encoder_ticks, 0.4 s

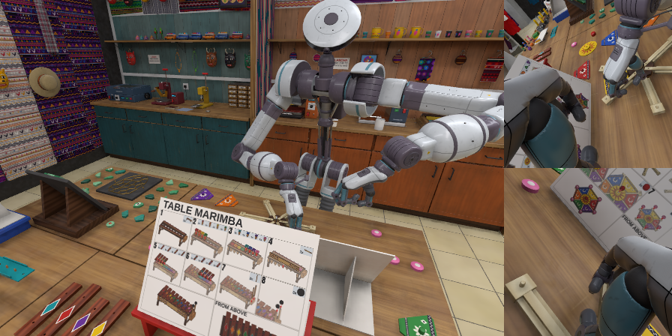R joints 35 22 -64 115 19 -71 25, 451 140 832, 0 0 -100, 68 73 0, 14, tips 24 34 133, 26 82 135, 9 54 90. L joints 112 95 -121 131 87 -42 -17, 422 354 1023, -1 1 -100, -65 76 1, 24, tips 24 -27 133, 25 -89 135, 9 -54 93. Torso joints 559. Base. Camera 1234 590 1536, -68 -60 -43, -66 75 1
2452,2302,1314,3361,2264,1240,2334,14,24,34,133,26,82,135,9,54,90,3321,3129,671,3542,3040,1572,1853,24,24,-27,133,25,-89,135,9,-54,93,559,0,0,2048

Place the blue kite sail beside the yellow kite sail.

2466,2310,1321,3375,2293,1232,2318,16,24,33,133,26,83,135,8,54,93,3321,3128,671,3542,3039,1572,1854,24,24,-27,133,25,-89,136,9,-54,93,560,0,0,2048
